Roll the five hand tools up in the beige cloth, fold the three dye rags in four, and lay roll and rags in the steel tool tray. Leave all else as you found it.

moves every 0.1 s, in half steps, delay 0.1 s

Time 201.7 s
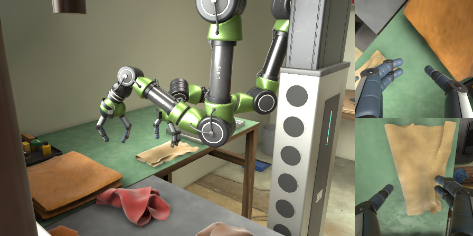C518 R485621551497600503571504430085t500448645i512551647m488551647e584581554 L440604512500600501400500497044t500531645i512470647m488470646e530584479

R484502501 L474492492
L486494495
hold
hold
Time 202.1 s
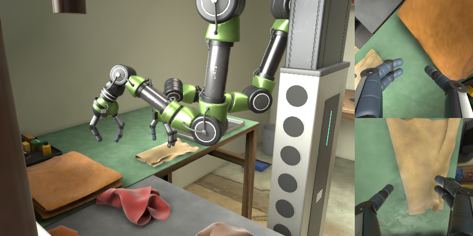C518 R482622552500600500572500430085t500448645i512551647m488551647e579579554 L435603511501600500400501494044t500531645i512470647m488470646e525583481

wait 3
R502502501t500505500i500495500m500495500
R502504501498498499500
R502510501t500505500
R499514502500496500500i500499500m500499500
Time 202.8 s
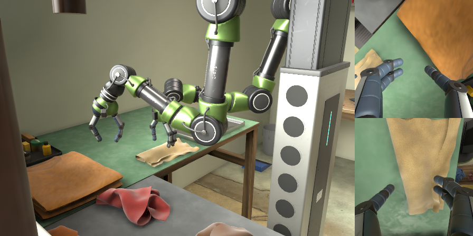C518 R482623552500600500572500430079t500451645i512548647m488548647e579579554 L435603511500600500400500494044t500531645i512470647m488470646e525583482

R499520502500496500500t500508500i500494500m500494500
R501522503t500503500i500498500m500498500
R501524503500498500500t500508500i500493500m500493500
R502522501t500497500i500501500m500501500
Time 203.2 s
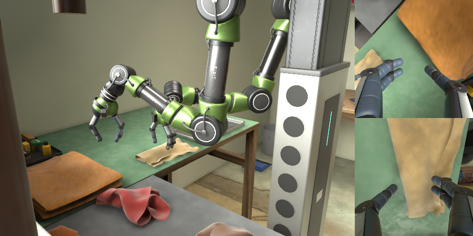C518 R482626552501600500573499432069t500457645i512544647m488544647e579579554 L435603511500600500400500494044t500531645i512470647m488470646e525583482

R502522501
R503520499
R503516499
R502510501
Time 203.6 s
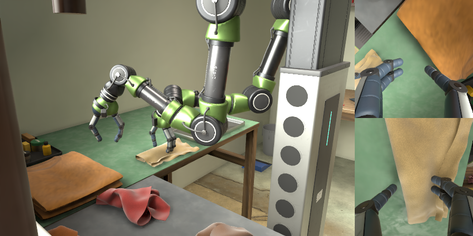C518 R482630552501600500573499432071t500455645i512544647m488544647e580579554 L435603511500600500400500494044t500531645i512470647m488470646e525583482

hold
hold
R503500499
hold
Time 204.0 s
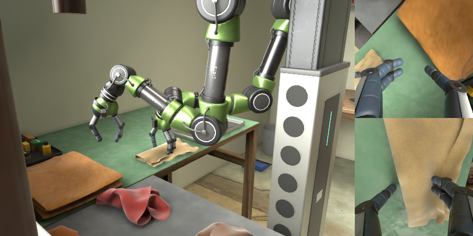C518 R482631552501600500573499432072t500455645i512544647m488544647e580579554 L435603511500600500400500494044t500531645i512470647m488470646e525583482

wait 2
Rt500504500i500496500m500496500
Rt500505500i500495500m500495500
Rt500505500i500495500
Rt500505500i500495500m500495500
Rt500505500i500495500m500495500
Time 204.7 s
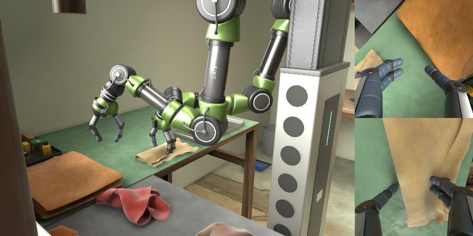C518 R482631552501600500573499432064t500459645i512540647m488540647e580579554 L435603511500600500400500494044t500531645i512470647m488470646e525583482

Rt500505500i500495500m500495500
Rt500505500i500495500m500495500
Rt500505500i500495500m500495500
Rt500505500i500495500m500495500
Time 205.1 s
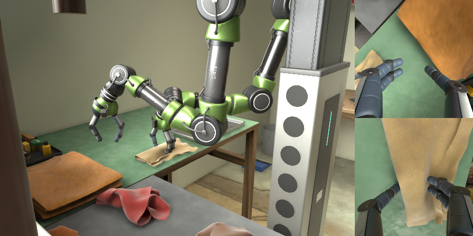C518 R482631552501600500573499432054t500464646i512535647m488535647e580579554 L435603511500600500400500494044t500531645i512470647m488470646e525583482

Rt500505500i500495500m500495500
Rt500505500i500494500m500494500
Rt500501500
Ri500494499
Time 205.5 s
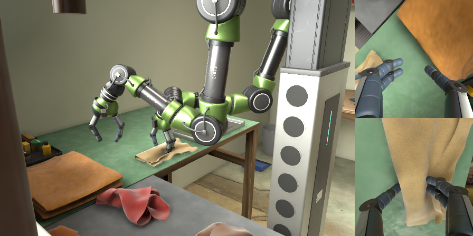C518 R482631552501600500573499432050t500466646i512533647m488533647e580579554 L435603511500600500400500494044t500531645i512470647m488470646e525583482

Ri500494499m500494499
Rt500501499i500494499m500494499
Rm500494499
R502500501t500501500i500494500
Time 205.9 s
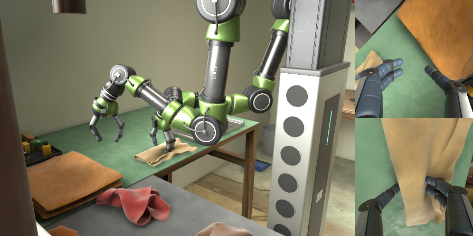C518 R482631552501600500573499432050t500464646i512531647m488531647e580579554 L435603511500600500400500494044t500531645i512470647m488470646e525583482

Rt500501500m500494500
Rt500501500i500494500
Rt500501500i500493500m500494500
Rt500500499i500493499m500493499
